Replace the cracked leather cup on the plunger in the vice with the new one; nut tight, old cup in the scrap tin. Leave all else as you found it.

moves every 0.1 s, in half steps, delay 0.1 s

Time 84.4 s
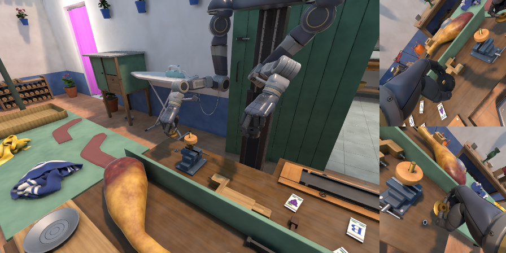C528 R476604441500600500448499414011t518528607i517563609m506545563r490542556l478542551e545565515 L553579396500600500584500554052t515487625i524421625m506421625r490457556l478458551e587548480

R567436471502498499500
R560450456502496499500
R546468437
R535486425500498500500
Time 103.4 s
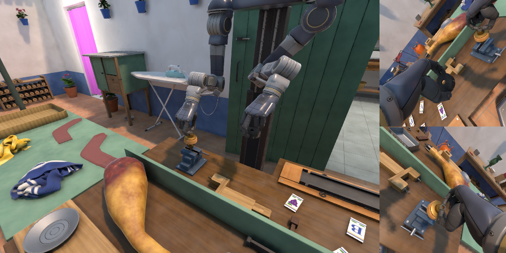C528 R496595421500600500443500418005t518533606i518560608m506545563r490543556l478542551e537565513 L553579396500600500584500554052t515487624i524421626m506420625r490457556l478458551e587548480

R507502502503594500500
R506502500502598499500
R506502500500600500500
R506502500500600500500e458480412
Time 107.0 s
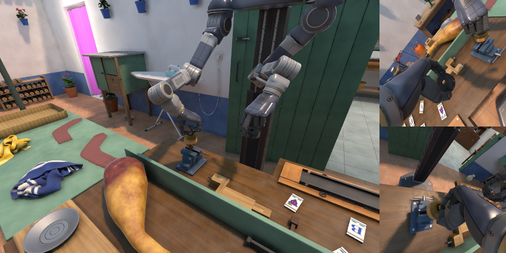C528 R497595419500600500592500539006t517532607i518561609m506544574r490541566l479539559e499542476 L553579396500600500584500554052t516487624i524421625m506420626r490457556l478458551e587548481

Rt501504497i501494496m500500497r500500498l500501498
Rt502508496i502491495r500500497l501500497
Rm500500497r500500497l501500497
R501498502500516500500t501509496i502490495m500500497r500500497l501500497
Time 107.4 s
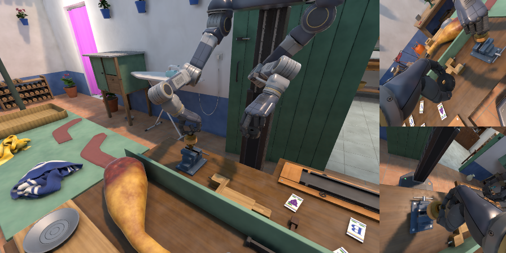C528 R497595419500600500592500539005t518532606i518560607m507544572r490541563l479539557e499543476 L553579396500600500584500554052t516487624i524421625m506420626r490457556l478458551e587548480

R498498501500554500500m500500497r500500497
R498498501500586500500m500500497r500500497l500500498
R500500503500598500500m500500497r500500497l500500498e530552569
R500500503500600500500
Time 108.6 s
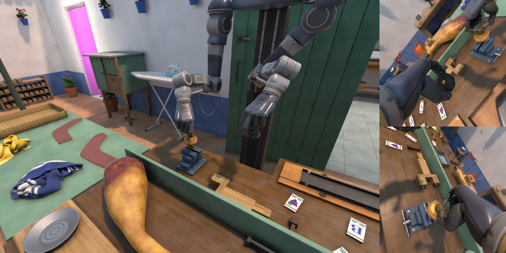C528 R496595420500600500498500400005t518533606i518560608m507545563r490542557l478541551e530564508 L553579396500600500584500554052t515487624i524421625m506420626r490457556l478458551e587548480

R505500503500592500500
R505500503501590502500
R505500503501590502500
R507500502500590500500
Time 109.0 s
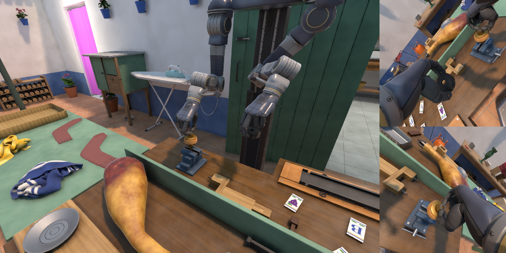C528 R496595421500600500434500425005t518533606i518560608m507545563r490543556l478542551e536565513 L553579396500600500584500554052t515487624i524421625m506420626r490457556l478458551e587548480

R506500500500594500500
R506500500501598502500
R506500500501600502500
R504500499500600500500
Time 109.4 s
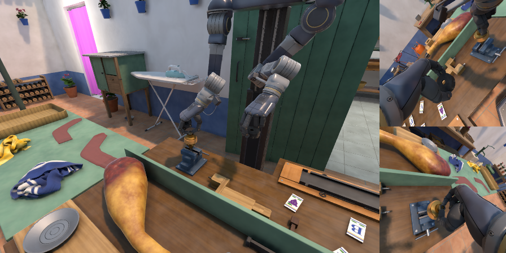C528 R496595421500600500401500488005t518533606i518560608m507545563r490543556l478542551e530564503 L553579396500600500584500554052t515487624i524421625m506420626r490457556l478458551e587548480

R504500499500600500500
R504500499502596499500t501507497i502490495
R504500499502566499500t501503499i501496498
Rt500499500i500501500
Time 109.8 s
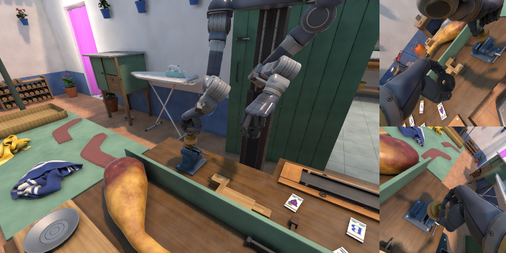C528 R497595421499600500417499556005t517533606i518560608m507545563r490543556l478542551e526558484 L554579396500600500584500554052t515487624i524421625m506420626r490457556l478458551e587548480

R501500502500472497500t500498500i499502500
R498500501500426497500t500496501i499503500
R500500503500404500500t500496500i500504500
R501500502500400500500t500495500i500504499m500499504r500499502l501498502
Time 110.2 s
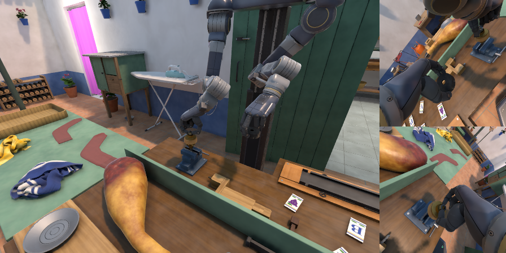C528 R496595421500600500404500528010t517529607i518563608m507545563r490543556l478542551e527560487 L553579396500600500584500554052t515487624i524421625m506420626r490457556l478458551e587548480

R501498502500400500500t500498500m500499506r500498506l500499503
R500498500498400501500m500500506r500500505l500498506
R500500500498404501500t500501500m500500506r500499503l500500504
R500500500498408501500m500500505r500500502l500500502
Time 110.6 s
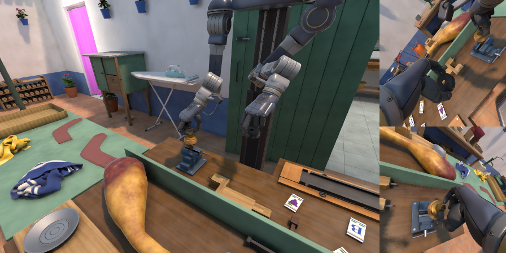C528 R496595421500600500411501454014t517527607i518567608m507544569r490542561l478540556e532564506 L553579396500600500584500554052t515487624i524421625m506420626r490457556l478458551e587548480

R500498500498408501500r500500502l501500502
R500498500500408500500m500500502r500500502
R499500498500408500500r500500502
R499500498498406501500r500500502l500500501
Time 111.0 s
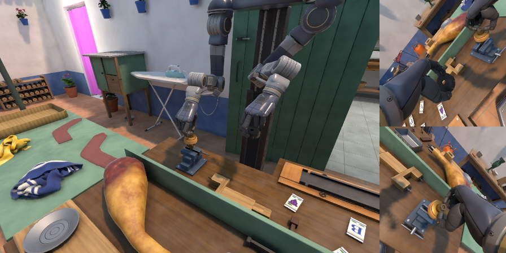C528 R496595420500600501461501408013t517527606i518567608m507544574r490541564l479540558e536565513 L553579396500600500584500554052t515487624i524421625m506420626r490457556l478458551e587548480

R502500499500404500500
R502498499500402500500r500499501l500499501
R503498497500400500500r500499501e421482457
R504498499500400500500
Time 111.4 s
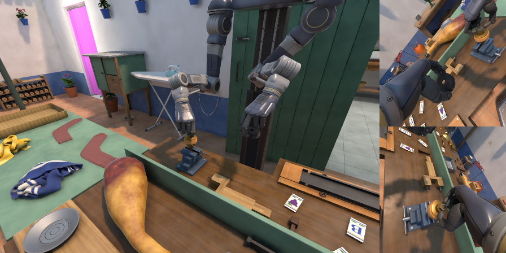C528 R496595420500600500533500406013t517527606i518567608m507544574r490541566l478539559e528564506 L553579396500600500584500554052t515487624i524421625m506420626r490457556l478458551e587548480

R503498500500400500500
R506498500500400500500
R506498500500400500500
R504498499500400500500
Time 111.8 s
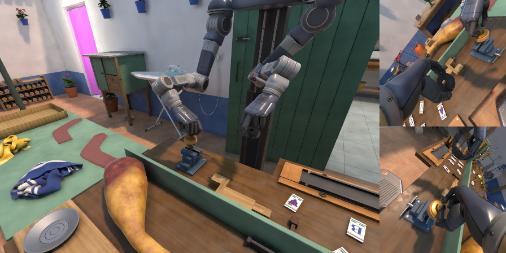C528 R496595420499600500589501455013t517527606i518567608m507544574r490540566l478539560e510557495 L553579396500600500584500554052t515487624i524421625m506420626r490457556l478458551e587548480

R504498499500400500500
R506500500500402500500
R504500502500416500500t500505500i500495500
R504498502500454500500
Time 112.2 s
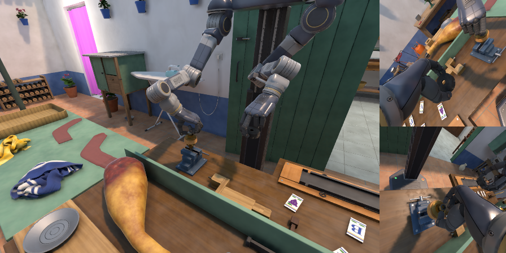C528 R497595419500600500596500527013t517527606i518567608m507544574r490540566l478539560e499545480 L553579396500600500584500554052t515487624i524421625m506420626r490457556l478458551e587548480

R503498503500486500500i500495500
Rt500502500i500495500
Rt500497500i501495500
Rt500500499i500498499
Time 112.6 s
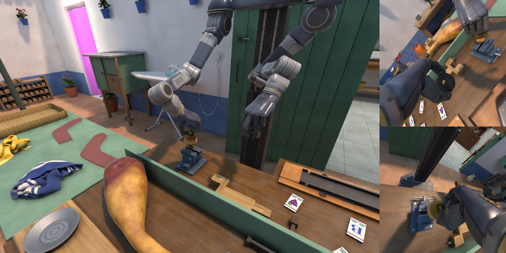C528 R497595420500600500592500540006t517532607i518561608m507544574r490540566l478539560e499542476 L553579396500600500584500554052t515487624i524421625m506420626r490457556l478458551e587548481

Rt501505497i501495496m500500497r500500497l501501498
R500500500500516500500t501509496i502492495
R500500500500554500500m500500497r500500497l501500497
R498498501498588501500t501509496i502489495m500500497r500500497l501500497
R498498501498600501500m500500497r500500497
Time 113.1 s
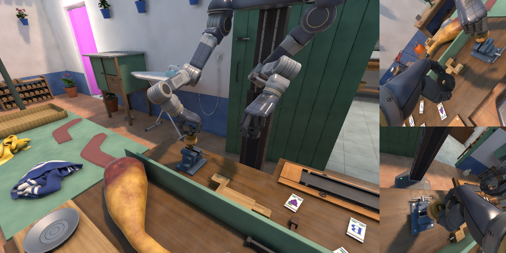C528 R497595419500600500598500522005t518532606i519560607m507544571r490540563l479539557e499545479 L553579396500600500584500554052t515487624i524421625m506420626r490457556l478458551e587548480

R500500503500600500500m500500497r500500497l500500498
R500500503500600500500m500500497r500500497l500500498
R500500503500600500500
R500500503500598500500m500500497r500501498l500501498
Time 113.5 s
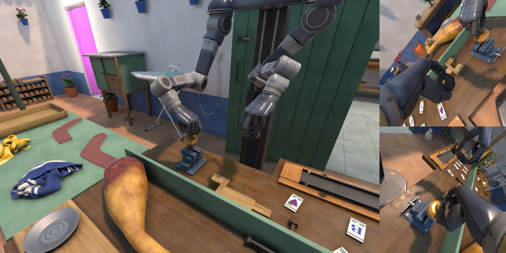C528 R496595419500600500586500448004t518533606i519560608m507544567r490540559l479539554e510557494 L553579396500600500584500554052t515487624i524421625m506420626r490457556l478458551e587548480

R501500504500598500500
R501500504500600500500
R501500504500598500500m500501498r499501499l500501499
R504500505500596500500
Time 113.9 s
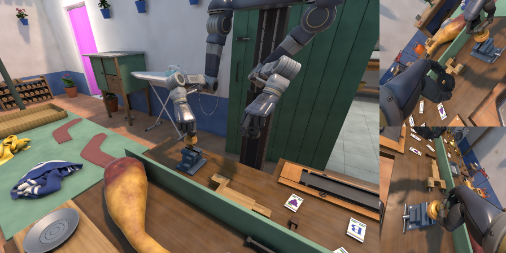C528 R496595420500600500526500404004t518533606i519560608m507544564r490541558l479540552e527564506 L553579396500600500584500554052t515487624i524421625m506420626r490457556l478458551e587548480

R504500505500594500500
R504500505500592500500r500501499l500501499
R505500503501592502500
R505500503501590502500
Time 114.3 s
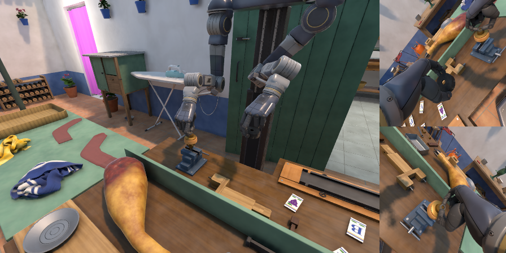C528 R496595420501600500456500410005t518533606i519560608m507545562r490542557l478542551e537565513 L553579396500600500584500554052t515487624i524421625m506420626r490457556l478458551e587548480

R507500502500590500500
R506500500500594500500
R506500500502598499500
R506500500503600500500
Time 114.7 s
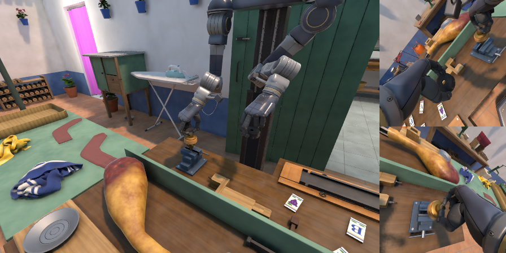C528 R496595421500600499408500460005t518533606i519560608m507545562r490542556l478542551e533564507 L553579396500600500584500554052t515487624i524421625m506420626r490457556l478458551e587548480

R506500500503600500500e463476408
R504500499500600500500
R504500499500598500500t500507497i501490495r500501500
R504500499502566499500t500503499i500496498
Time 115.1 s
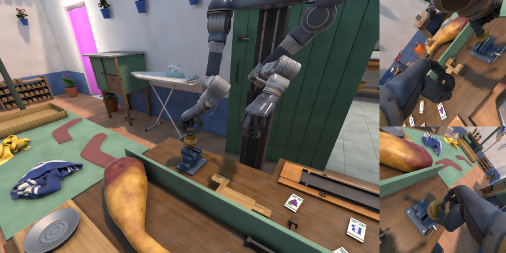C528 R497595421499600499406500535005t517533606i519560608m507545562r490542556l478542551e526560489 L553579396500600500584500554052t515487624i524421625m506420626r490457556l478458551e587548480

Rt501500500i501500500r500499500
R501500502500472497500t501498500i501502500r500499500
R500500503502426499500t501496501i500503500
R500500503500404500500t500495500i499504500 Lm500506498
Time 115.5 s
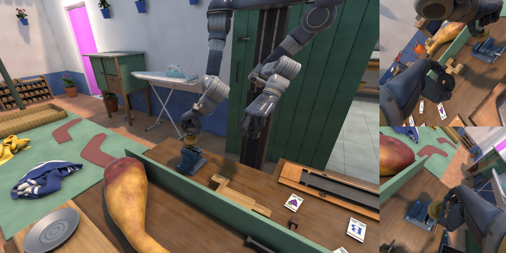C528 R497595421500600500415500552006t518532606i519562609m507545562r490542556l478542551e526558483 L553579396500600500584500554052t515487624i524421625m506420626r490457556l478458551e587548480

R501500502500400500500t499495500i499504499m500499504r500500503l500498503
R501498502500400500500t499498499m500499506r500499503l500499503
R500498500500400500500m500500506r500499507l501498505
R500500500498402501500t500501500m500500506l500500503
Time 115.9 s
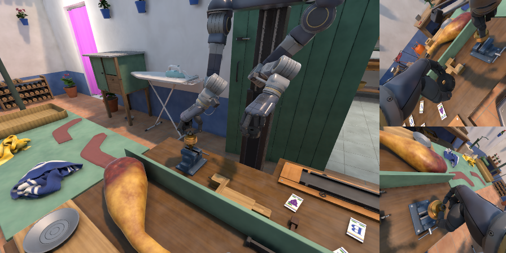C528 R496595421501600500402501481014t517526606i518566608m507544566r490541558l478541553e529564502 L553579396500600500584500554052t515488624i524421625m506421625r490457556l478458551e587548480

R500500500498406501500m500500505l500500503
R500500500498410501500m500499504r500500502l500500502
R500498500500410500500r500500502
R499500498500408500500l500500501
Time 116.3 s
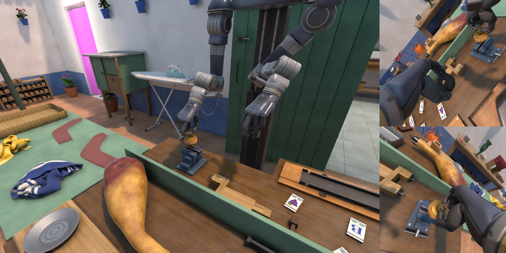C528 R496595420500600500439500421013t517527606i518567608m507544573r490541564l478540557e536565513 L553579396500600500584500554052t515488624i524421625m506421625r490457556l478458551e587548480

R499500498498406501500r500500501l501500501
R500500500500404500500
R502498499500400500500
R502498499500400500500l500499501
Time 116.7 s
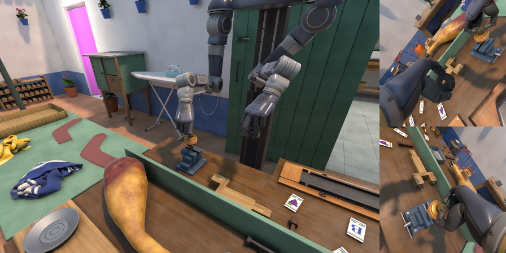C528 R496596420500600500505501400012t517527606i518567608m507543574r490541566l479540558e531564508 L553579396500600500584500554052t515488624i524421625m506421625r490457556l478458551e587548480

R504498499500400500500
R506498500500398500500e411466450
R506498500500398500500
R503498500500400500500
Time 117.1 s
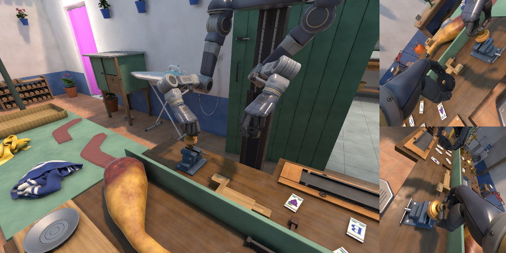C528 R496595420499600500573500432012t517527606i518567608m507543574r490541566l479539559e514559498 L553579396500600500584500554052t515488624i524421625m506421625r490457556l478458551e587548480

R504498499500400500500
R506498500500402500500
R506498500500402500500
R504498502500416500500t500505500i500495500
